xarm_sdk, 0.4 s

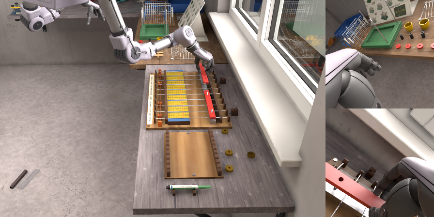R 503 -404 70, 0 0 -100, 64 -77 0, 19, tips 15 28 124, 22 62 125, 5 62 125, -12 42 56, -28 40 52. L 487 386 190, 0 0 -100, -100 0 0, 96, tips 15 12 123, 26 -105 124, 5 -106 125, -16 -106 122, -40 -102 103. Base. Camera -720 -1145 743, 65 54 -53, 63 -78 -1
right.set_servo_cartesian([503.5, -403.7, 70.2, 179.9, 0.2, 39.9])
right.set_gripper_position(166)
right.move_thumb(15.1, 28.1, 124.3)
right.move_index(21.8, 61.7, 125.4)
right.move_middle(5.0, 61.9, 124.8)
right.move_ring(-11.7, 42.5, 55.8)
right.move_little(-27.6, 39.7, 51.6)
left.set_servo_cartesian([486.7, 386.1, 190.2, 180.0, 0.1, -90.1])
left.set_gripper_position(850)
left.move_thumb(15.0, 12.0, 123.1)
left.move_index(25.9, -105.5, 124.4)
left.move_middle(5.0, -106.2, 125.3)
left.move_ring(-16.1, -106.3, 121.7)
left.move_little(-39.7, -102.0, 103.2)
base.move(0.0, 0.0, 0.0)

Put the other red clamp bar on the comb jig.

right.set_servo_cartesian([504.3, -403.3, 67.9, 179.8, -0.2, 39.7])
right.set_gripper_position(33)
right.move_thumb(17.3, 49.3, 117.8)
right.move_index(20.8, 51.6, 122.2)
right.move_middle(5.0, 53.7, 121.3)
right.move_ring(-11.6, 42.1, 55.9)
right.move_little(-27.4, 39.8, 51.5)
left.set_servo_cartesian([486.9, 386.1, 190.3, 180.0, 0.1, -90.1])
left.move_index(25.9, -105.4, 124.4)
base.move(0.0, 0.1, 0.0)
